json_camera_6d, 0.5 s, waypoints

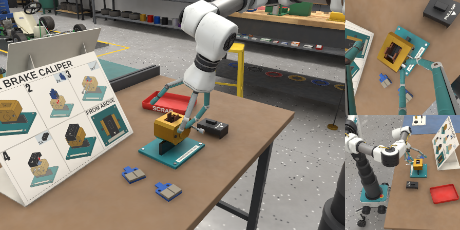R 24 30 889, -28 75 60, 75 56 -36, 87, tips 0 -114 192, 15 9 200, -16 9 200. Base. Camera 527, 2 -90 -44
{"arm": {"position": [0.024, 0.030, 0.889], "rotation": [0.602, -0.345, 0.720, 0.747, 0.560, -0.357], "gripper": 0.087, "thumb": [0.000, -0.114, 0.192], "index": [0.015, 0.009, 0.200], "middle": [-0.016, 0.009, 0.200]}, "base": [0.000, 0.000, 0.000]}

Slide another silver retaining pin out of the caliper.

{"arm": {"position": [0.024, 0.031, 0.890], "rotation": [0.602, -0.344, 0.721, 0.747, 0.562, -0.356], "gripper": 0.077, "thumb": [0.000, -0.114, 0.192], "index": [0.008, 0.005, 0.199], "middle": [-0.008, 0.005, 0.199]}, "base": [0.000, 0.000, 0.000]}
